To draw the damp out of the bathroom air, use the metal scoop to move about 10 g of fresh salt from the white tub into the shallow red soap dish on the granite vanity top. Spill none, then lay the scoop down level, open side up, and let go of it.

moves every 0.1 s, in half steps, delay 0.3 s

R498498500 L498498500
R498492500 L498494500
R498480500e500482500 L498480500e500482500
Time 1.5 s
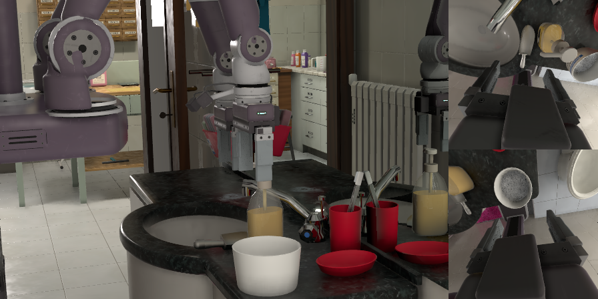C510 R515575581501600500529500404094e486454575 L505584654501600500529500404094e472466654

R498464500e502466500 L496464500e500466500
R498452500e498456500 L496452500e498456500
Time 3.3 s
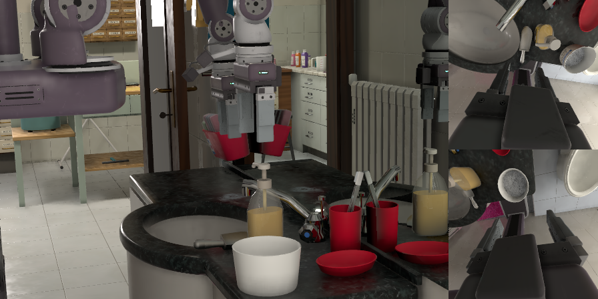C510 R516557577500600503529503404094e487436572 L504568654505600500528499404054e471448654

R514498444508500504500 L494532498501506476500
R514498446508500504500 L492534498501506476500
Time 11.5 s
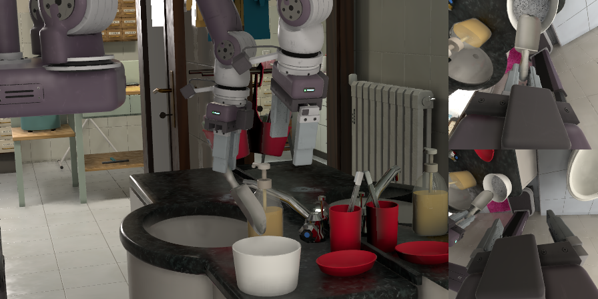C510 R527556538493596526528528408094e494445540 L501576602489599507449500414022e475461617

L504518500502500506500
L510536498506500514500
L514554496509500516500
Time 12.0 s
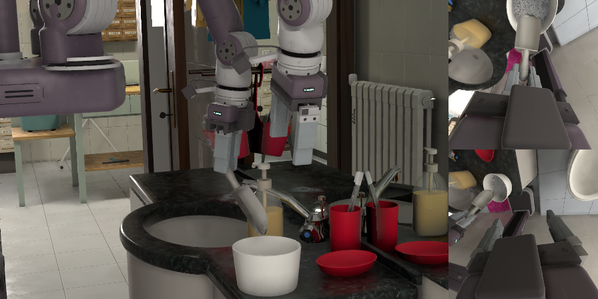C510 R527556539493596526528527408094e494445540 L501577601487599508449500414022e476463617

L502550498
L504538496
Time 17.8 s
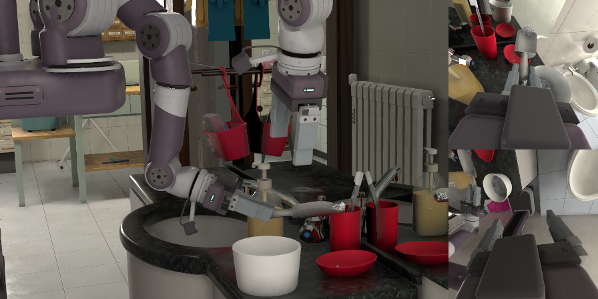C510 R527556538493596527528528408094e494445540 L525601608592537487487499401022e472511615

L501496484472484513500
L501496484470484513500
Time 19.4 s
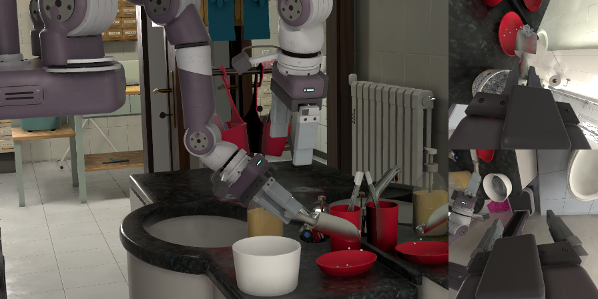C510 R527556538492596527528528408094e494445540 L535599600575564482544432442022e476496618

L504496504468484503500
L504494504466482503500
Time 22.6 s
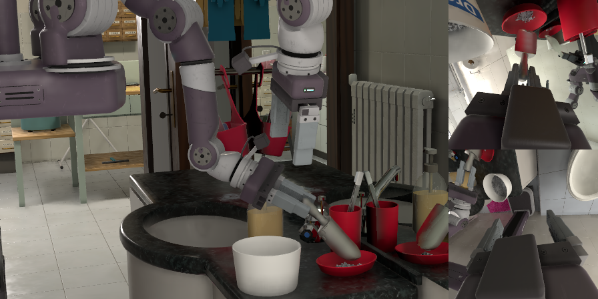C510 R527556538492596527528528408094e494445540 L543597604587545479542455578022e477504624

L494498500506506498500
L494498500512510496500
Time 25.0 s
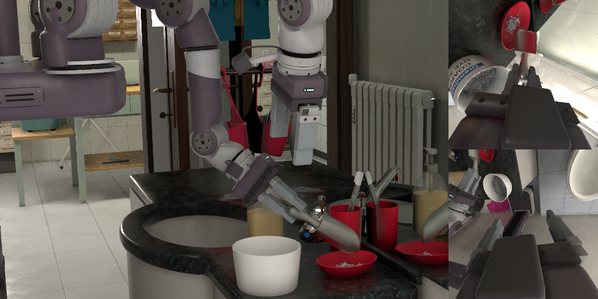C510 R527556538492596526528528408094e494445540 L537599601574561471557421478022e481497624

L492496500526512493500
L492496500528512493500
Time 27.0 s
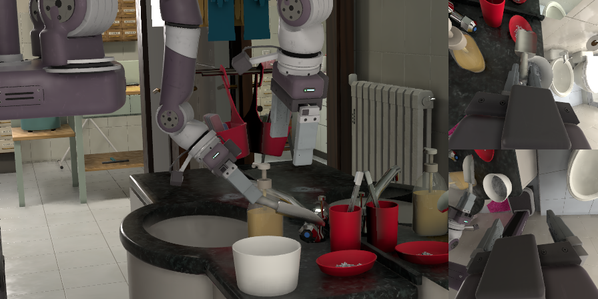C510 R527556538492596527528528408094e494445540 L516593611568572484502477403022e477483619

L463478521518524507500
L455484525518520509500
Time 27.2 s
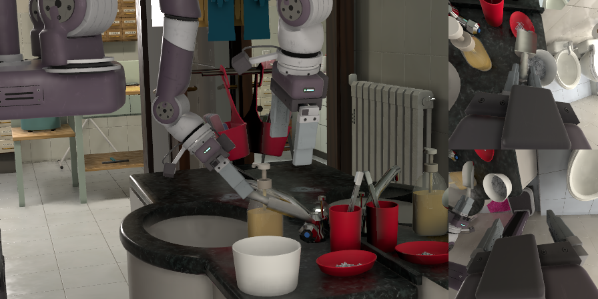C510 R527556538492596527528528408094e494445540 L512591613565575483493483402022e477479621

L441492534516514515500
L431502540509506520500
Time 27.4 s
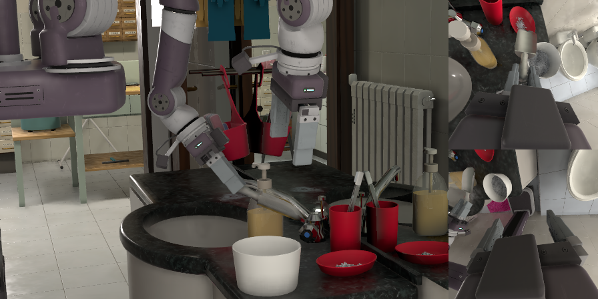C510 R527556538492596527528528408094e494445540 L507588616561578483484490402022e476475624

L429514542505498524500
L430520546503494524500
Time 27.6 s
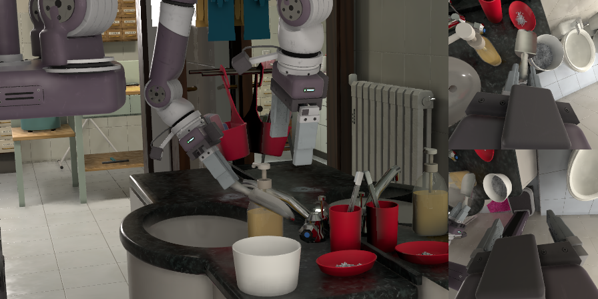C510 R527556538492596527528528408094e494445540 L503587618557581483477496403022e475472625

L432522550501490522500
L442522560500484514500
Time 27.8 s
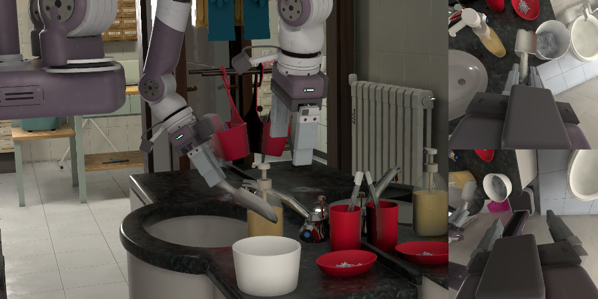C510 R527556538492596527528528408094e494445540 L496587622550585485474498403022e475470627

L455520575500478506500
L469520577502476498500
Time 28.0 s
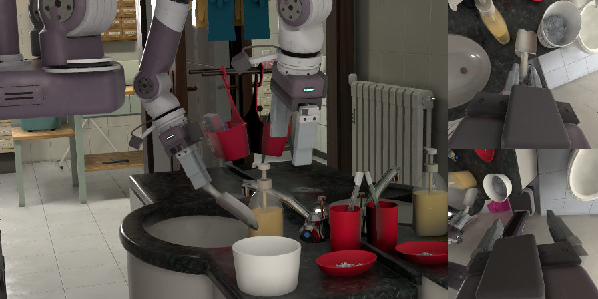C510 R527556538493596527528528408094e494445540 L488589627542590487476497403022e476470630

L479522575504474492500
L494526558508476488500
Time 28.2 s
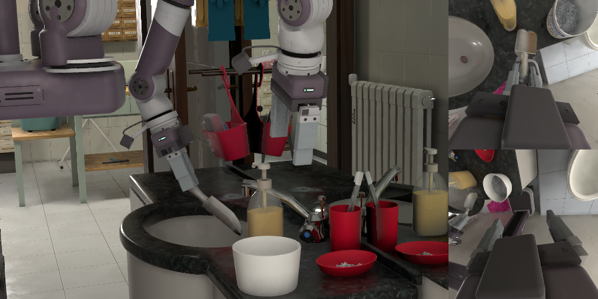C510 R527556538492596527528528408094e494445540 L482592633537592489482496402022e478473634

L511530528512478486500
L524534509519480485500
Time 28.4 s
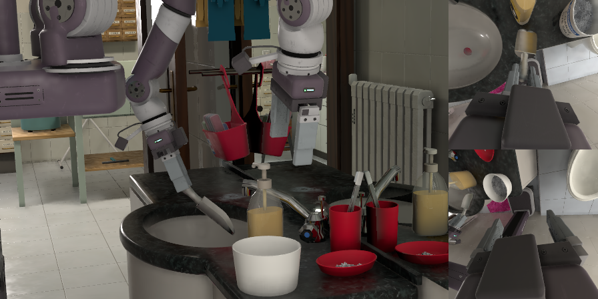C510 R527556538492596527528528408094e494445540 L478594642538592493491496401022e480477642

L532534499523482483500
L534536495525482481500
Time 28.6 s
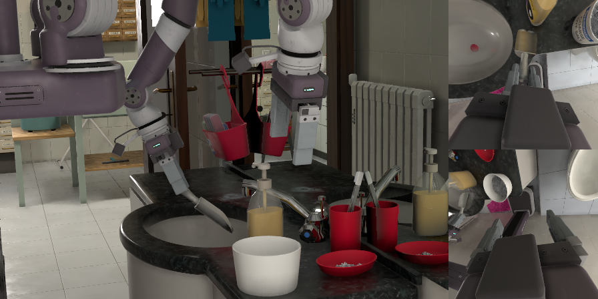C510 R527556539493596526528527408094e494445540 L478598649541591499500499400022e481482646

L534538497527482481500
L524538497523486483500
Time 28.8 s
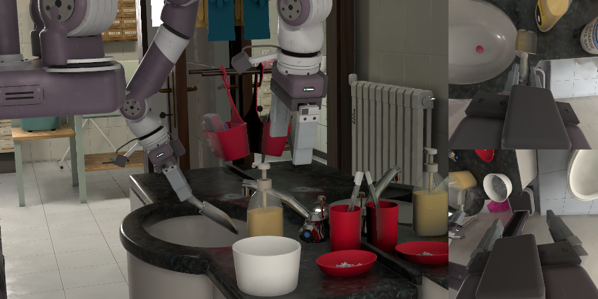C510 R527556539493596526528527408094e494445540 L480602650546589508508505400022e480488639

L512540494512492486500
L506538494506496490500
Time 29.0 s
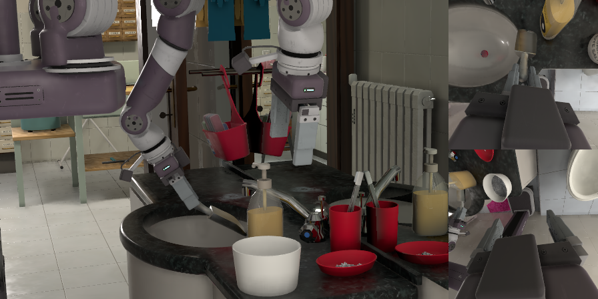C510 R527556538493596526528528408094e494445540 L484606649550584520516513402022e478494629

L502532496502498492500
L500530496500500492500
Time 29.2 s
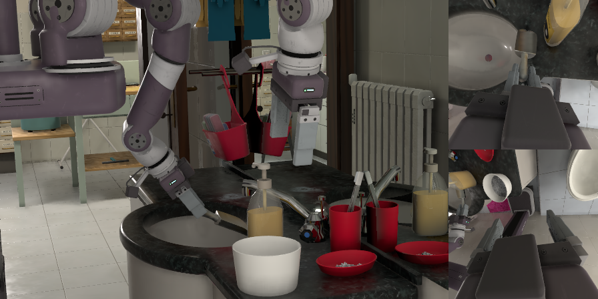C510 R527556538493596526528528408094e494445540 L487610649554579530522521405022e475500621

L500530496500502494500
L500530496500502494500
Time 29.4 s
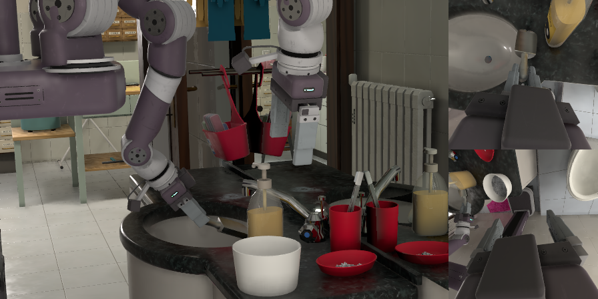C510 R527556538493596526528527408094e494445540 L488615649556576533525523406022e474506618

L500530498500500496500
L498530498500500496500
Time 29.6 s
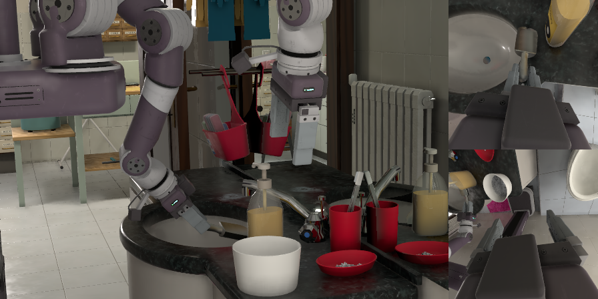C510 R527556538493596526528527408094e494445540 L488618648558574534526522406022e472511617

L498528498502500496500
L498518498500502496500
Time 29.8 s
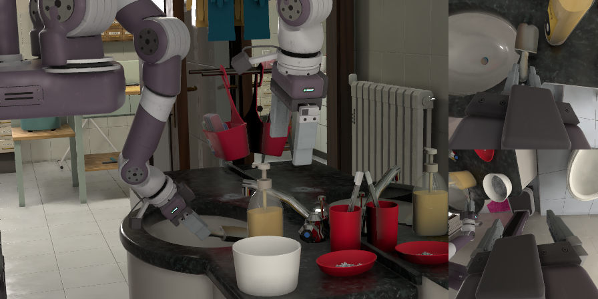C510 R527556538493596526528528408094e494445540 L489622648560572534526522406022e470515616

L498508500
hold
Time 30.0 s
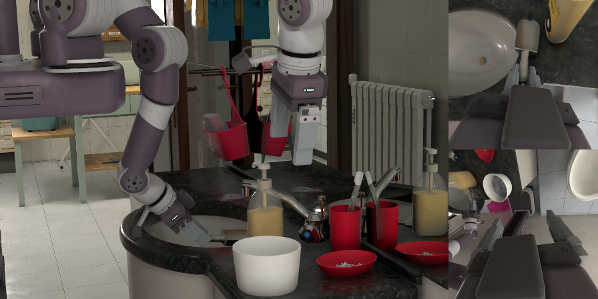C510 R527556538493596526528528408094e494445540 L489625648562571535527522406022e469519616

L498500502500500502500
hold
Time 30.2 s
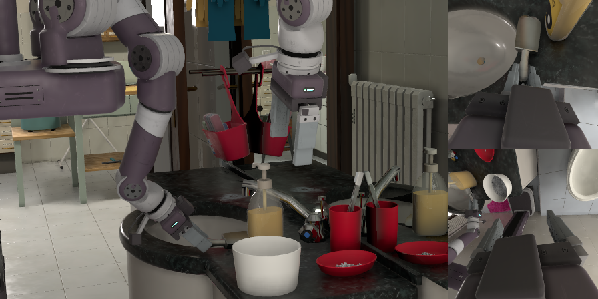C510 R527556538493596526528528408094e494445540 L489628647563569535527522406022e468522615

hold
L498500502500500500513
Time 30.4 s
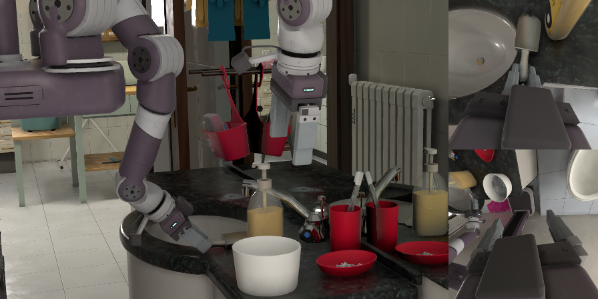C510 R527556538493596527528528408094e494445540 L489628647563569535527522406022e468522615

hold
hold
hold
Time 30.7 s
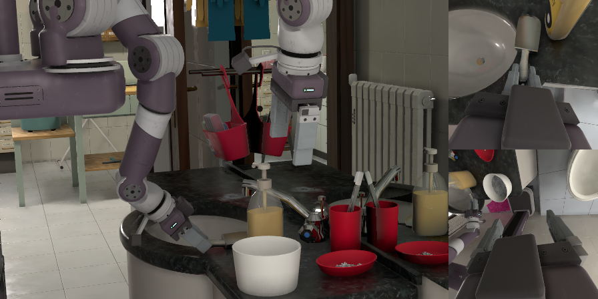C510 R527556538492596527528528408094e494445540 L489628647563569535527523406022e468522615

hold
hold
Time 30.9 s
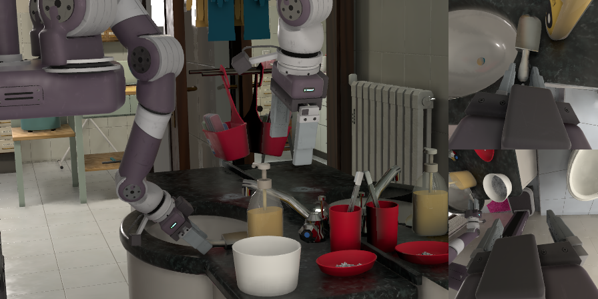C510 R527556539493596526528528408094e494445540 L489628647563569535527523406034e468522615

L500478496
L500456492
L500434498
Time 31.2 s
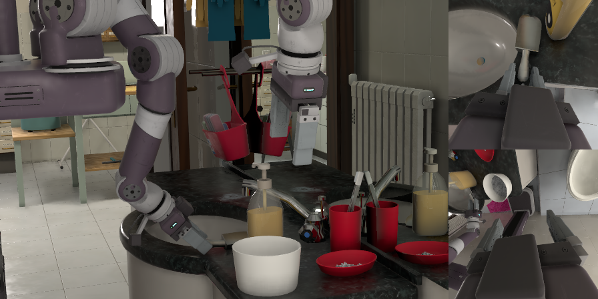C510 R527556539493596526528528408094e494445540 L489628647563569535527523406034e468522615

L502420506
L502430510
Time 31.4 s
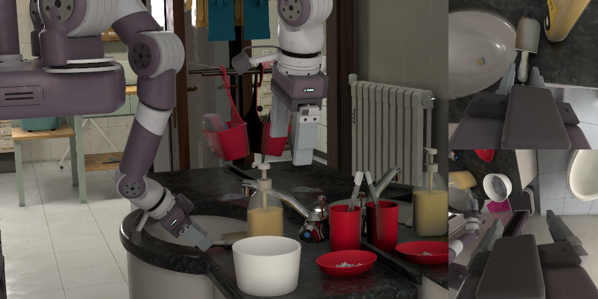C510 R527556538492596527528528408094e494445540 L489625647563569535527522406035e468521615

L502450510
L502472508
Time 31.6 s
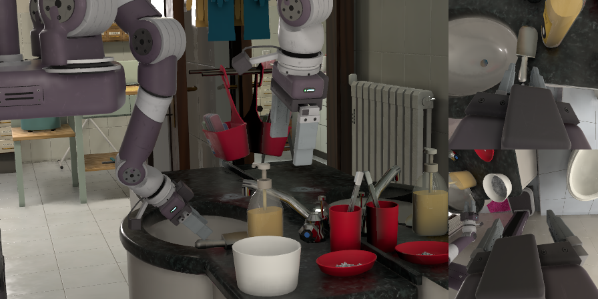C510 R527556538492596527528528408094e494445540 L489617646563570535527522406035e469514613

L500490504
L498498502500500500500
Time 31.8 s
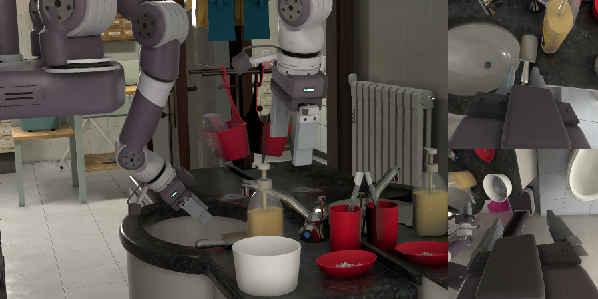C510 R527556538492596527528528408094e494445540 L489610647563570534527522406035e470506614

hold
hold
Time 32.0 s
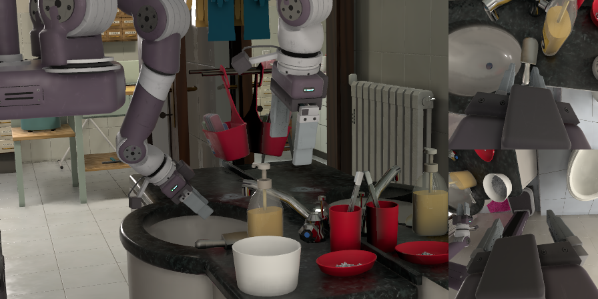C510 R527556539492596526528528408094e494445540 L490608648563570535527522406035e471503615

hold
hold
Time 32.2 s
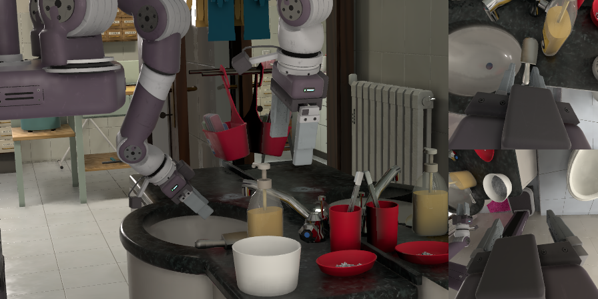C510 R527556538492596527528528408094e494445540 L490608648563570535527522406035e471503615

hold
hold
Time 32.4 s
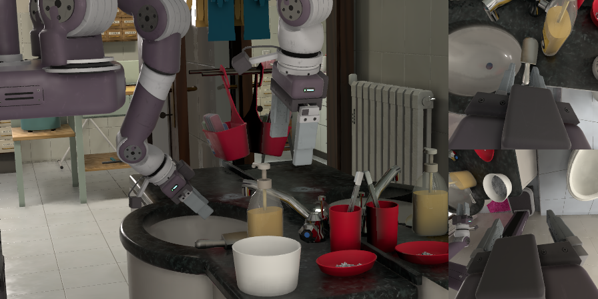C510 R527556538492596527528528408094e494445540 L490608648563570535527522406035e471503615

hold
hold
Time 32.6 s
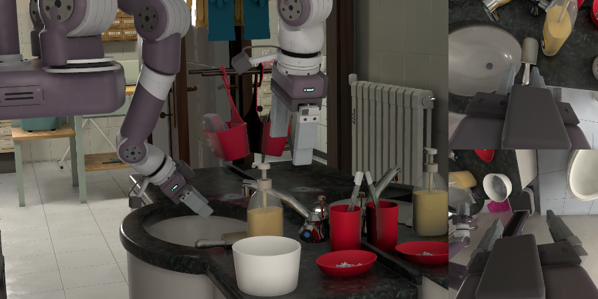C510 R527556538492596526528528408094e494445540 L490608648563570535527522406035e471503615

hold
hold
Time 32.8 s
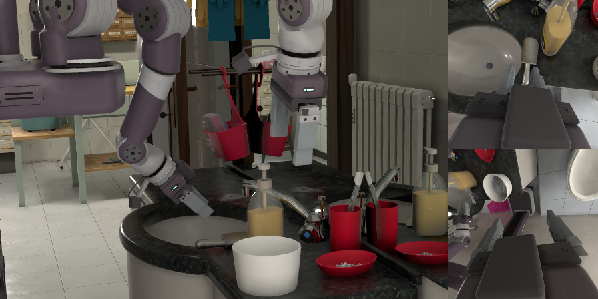C510 R527556538492596526528528408094e494445540 L490608648563570535527522406035e471503615

done
